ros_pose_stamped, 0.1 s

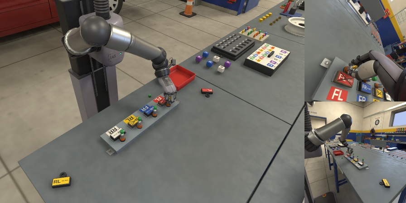R 451 21 903, 0 0 -100, 96 -29 0, 7, tips 12 27 104, 21 47 106, 5 46 105, -8 36 47. Base. Camera 852 -548 1524, -49 55 -68, 72 69 4
pose: {position: {x: 0.4514, y: 0.0215, z: 0.9030}, orientation: {x: -0.802, y: -0.597, z: 0.001, w: 0.000}}
gripper: {position: 0.0068}
thumb: {thumb_x: 0.0122, thumb_y: 0.0271, thumb_z: 0.1042}
index: {index_x: 0.0212, index_y: 0.0470, index_z: 0.1064}
middle: {middle_x: 0.0053, middle_y: 0.0461, middle_z: 0.1050}
ring: {ring_x: -0.0082, ring_y: 0.0358, ring_z: 0.0467}
base: {forward: 0.0000, left: 0.0000, turn_left: 0.000}

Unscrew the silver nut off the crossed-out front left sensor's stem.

pose: {position: {x: 0.4501, y: 0.0221, z: 0.9025}, orientation: {x: -0.596, y: -0.803, z: 0.001, w: 0.000}}
gripper: {position: 0.0000}
thumb: {thumb_x: 0.0131, thumb_y: 0.0373, thumb_z: 0.1011}
index: {index_x: 0.0186, index_y: 0.0383, index_z: 0.1033}
middle: {middle_x: 0.0053, middle_y: 0.0426, middle_z: 0.1036}
ring: {ring_x: -0.0082, ring_y: 0.0350, ring_z: 0.0473}
base: {forward: -0.0002, left: -0.0001, turn_left: 0.000}
